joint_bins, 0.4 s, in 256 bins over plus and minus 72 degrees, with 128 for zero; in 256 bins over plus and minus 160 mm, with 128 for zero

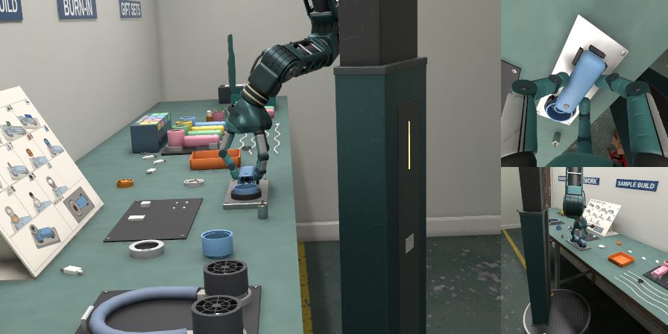R joints -90 -38 124 -37 -68 -113, 142 112 47, 1 -1 -100, -86 -52 0, 40, tips 0 -34 153, 22 13 151, -22 13 151. Torso joints 765. Base. Camera -669 1327 379, 54 -81 -21, -84 -55 -5

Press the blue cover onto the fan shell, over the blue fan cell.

128 128 128 128 128 128 83 128 124 127 132 130 129 124 130 128 128 128 128 128
